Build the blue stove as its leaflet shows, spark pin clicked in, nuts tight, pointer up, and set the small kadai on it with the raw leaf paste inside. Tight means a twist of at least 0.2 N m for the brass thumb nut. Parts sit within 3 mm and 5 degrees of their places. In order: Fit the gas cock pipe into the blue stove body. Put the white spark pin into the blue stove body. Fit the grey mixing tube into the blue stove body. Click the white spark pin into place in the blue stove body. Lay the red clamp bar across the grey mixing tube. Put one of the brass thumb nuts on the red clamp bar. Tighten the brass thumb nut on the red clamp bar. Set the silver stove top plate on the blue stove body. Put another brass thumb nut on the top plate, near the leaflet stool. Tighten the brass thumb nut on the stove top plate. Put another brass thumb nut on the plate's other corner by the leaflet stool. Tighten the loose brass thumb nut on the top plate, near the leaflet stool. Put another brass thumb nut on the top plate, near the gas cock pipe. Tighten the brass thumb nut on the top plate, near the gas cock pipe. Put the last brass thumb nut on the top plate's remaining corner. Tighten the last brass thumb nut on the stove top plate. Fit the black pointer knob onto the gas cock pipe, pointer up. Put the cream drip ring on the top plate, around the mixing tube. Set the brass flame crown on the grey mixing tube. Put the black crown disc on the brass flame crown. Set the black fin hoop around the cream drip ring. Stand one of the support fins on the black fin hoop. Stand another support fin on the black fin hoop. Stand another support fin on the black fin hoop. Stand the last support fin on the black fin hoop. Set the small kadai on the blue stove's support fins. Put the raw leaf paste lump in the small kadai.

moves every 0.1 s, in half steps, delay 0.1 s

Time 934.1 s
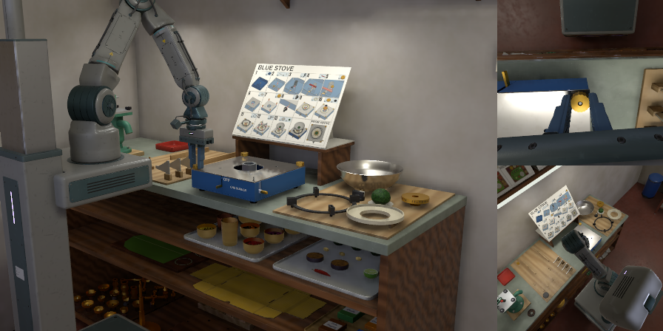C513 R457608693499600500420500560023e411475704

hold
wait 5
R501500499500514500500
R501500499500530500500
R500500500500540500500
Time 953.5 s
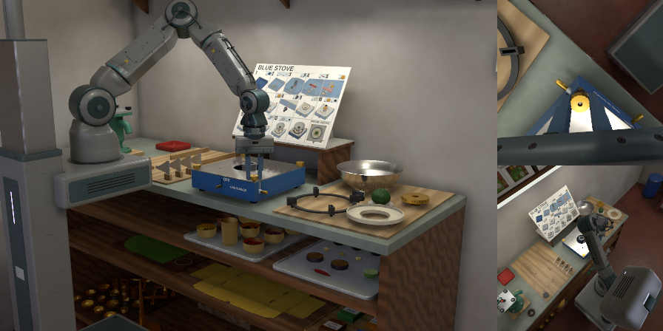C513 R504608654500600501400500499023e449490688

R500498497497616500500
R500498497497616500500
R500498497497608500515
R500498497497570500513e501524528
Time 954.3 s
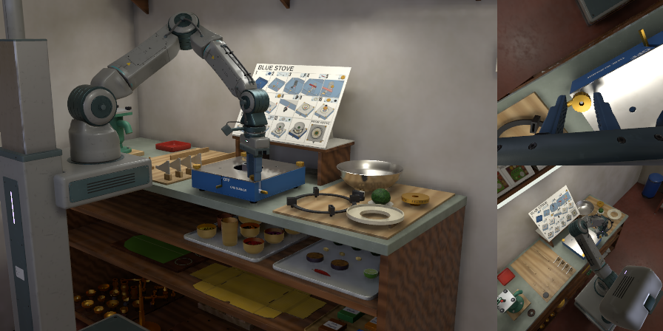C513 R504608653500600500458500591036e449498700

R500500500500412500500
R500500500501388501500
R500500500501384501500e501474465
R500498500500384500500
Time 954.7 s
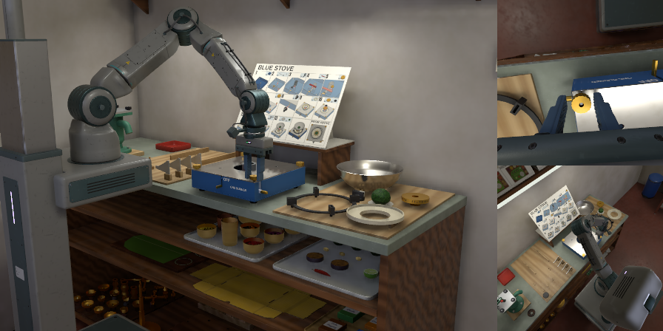C513 R504608653500600500418500558036e449494694

R499500501500384500500
R500500500501384501500
R500500500501384501500
R500498500503384500500
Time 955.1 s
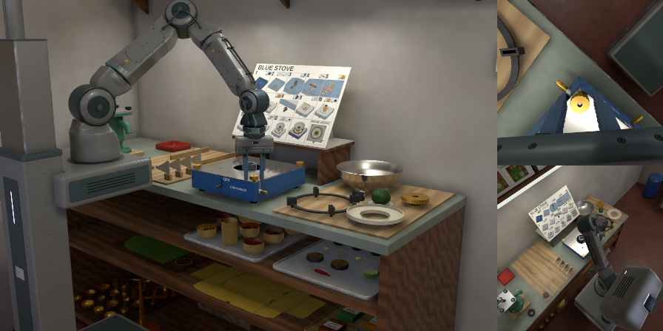C513 R504608653499600500402499478036e449489686

R499498501503384500500
R500500500501384501500
R500500500500384500500
R500500500500384500500
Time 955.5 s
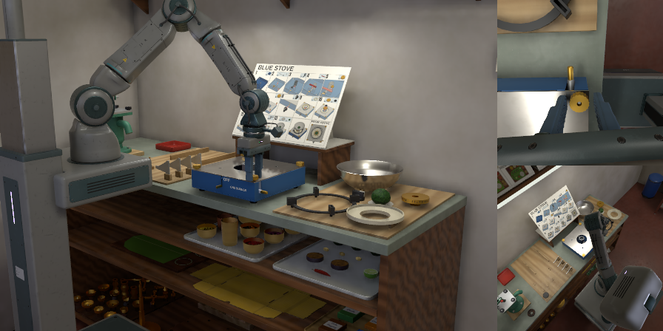C513 R504608653499600500451500413036e449484677

R500500500503386500500e501490462
R501500501501386501500
R500500500501384501500
R500500500500384500500
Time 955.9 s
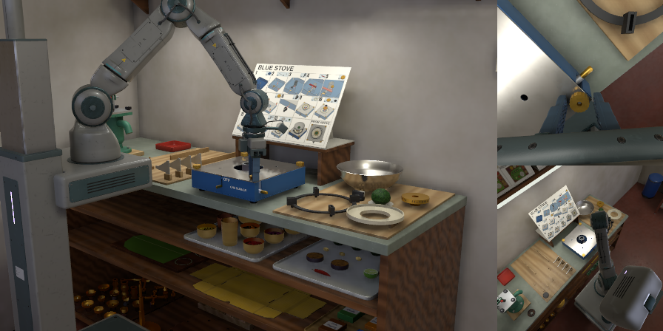C513 R504608653499600500531500405036e449482668

R500498500503384500500
R499498501503384500500
R500500500503392500500
R500500500500432500500
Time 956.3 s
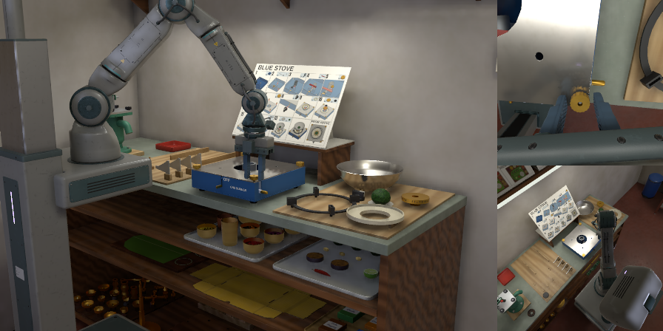C513 R504608653499600500591501459036e449481659

R500500500500474500500
hold
hold
R500500500500454500500
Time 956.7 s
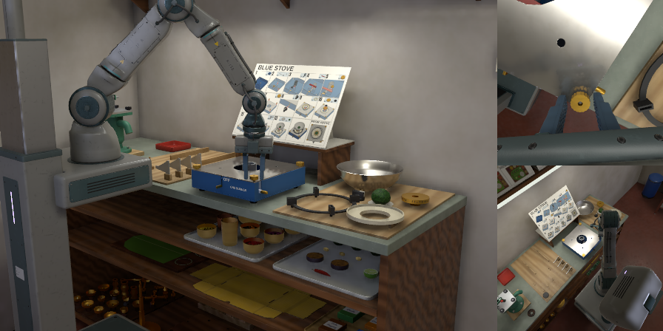C513 R504608653499600500599501489036e449480655

R500500503500408500500
R500500500501386499500
R500500500503384500500
R500500500501384501500
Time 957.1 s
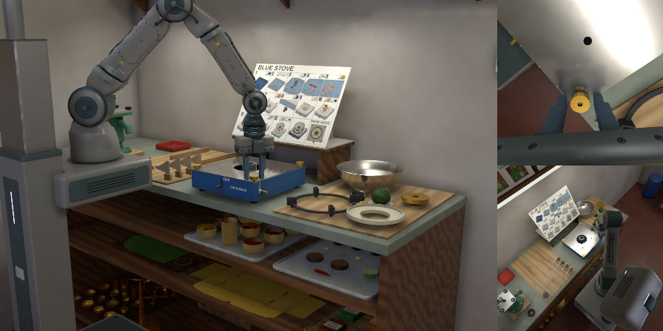C513 R504608653500600500592500540036e449480650

R500500500500392500464
R500500500501432499500
R500500500501474499500
R500500500500496500500
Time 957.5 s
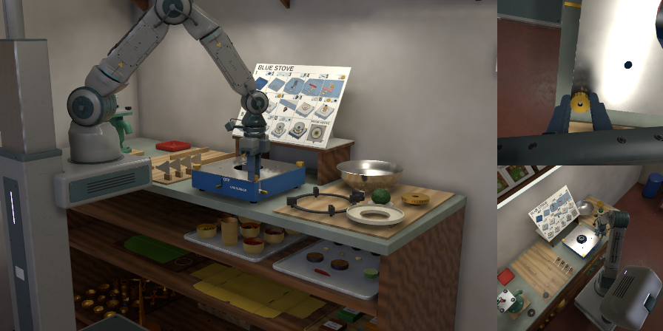C513 R504608653500600500544500590025e449481642

R500500500500508500500
R500500500500546500500e499498524
R500500500500588500500
R500500500499612501500
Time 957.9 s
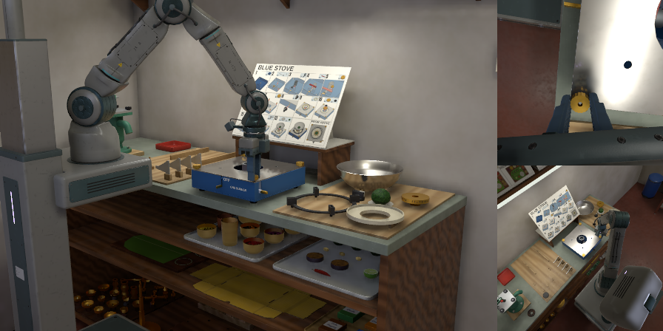C513 R504608653500600500553500585024e449481644

R500500500499616501500
R500500500497616500500
R500500500497616500500
R499500499499616501500
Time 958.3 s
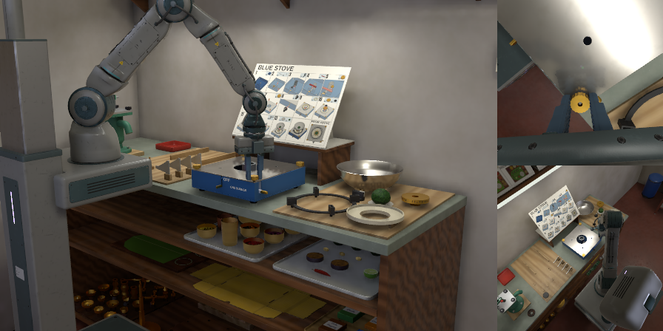C513 R504608653500600500598500520024e449481652

R499500499499616501500
R499500499499616501500
R499500499499616501500
R499500499499616501500
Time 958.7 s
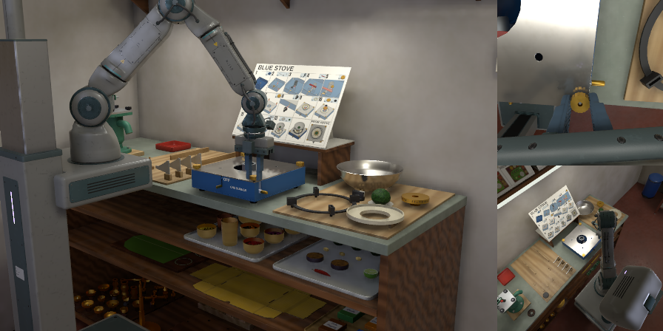C513 R504608653500600500580500441024e449481661

R499500499497616500500
R499500499497616500500e500510552
R499500499497616500500
R499498499499614501500
